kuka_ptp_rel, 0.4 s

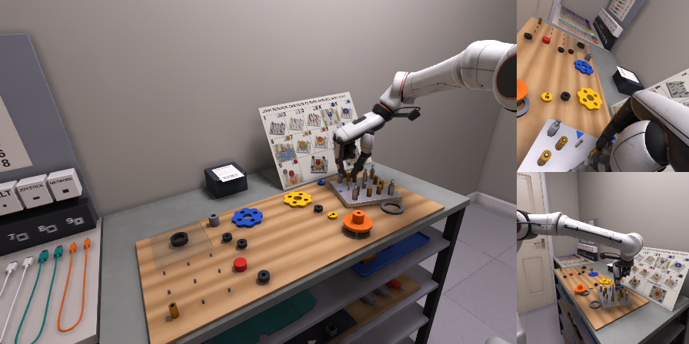R joints 42 33 73 14 93 -125, 616 -293 873, 2 7 -100, 70 71 6, 0, tips 22 53 176, 23 82 178, 10 64 89, -14 61 80, -31 60 72. Torso joints 332. Base. Camera 187 414 1257, 71 -56 -42, -65 -76 -8

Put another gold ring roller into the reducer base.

PTP_REL {A1 0.02, A2 0.48, A3 0.64, A4 0.61, A5 -1.07, A6 -0.35}
GRIP(0.6)
